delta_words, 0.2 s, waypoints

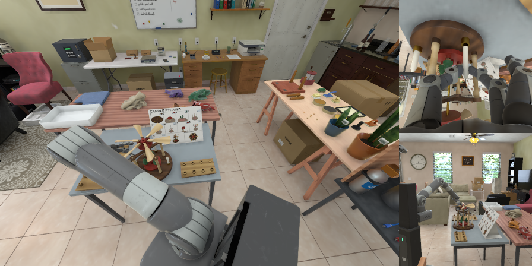R -436 747 547, 59 70 39, -51 -5 86, 7, tips 0 -16 175, 30 94 176, 0 15 177, -30 95 176. Base. Head -61 44. Camera 863, 0 70 72, 100 0 0

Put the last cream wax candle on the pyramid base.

R right 2 down 5 away 1 close 7t500523489i500500500m500463480r500500500 B500500500
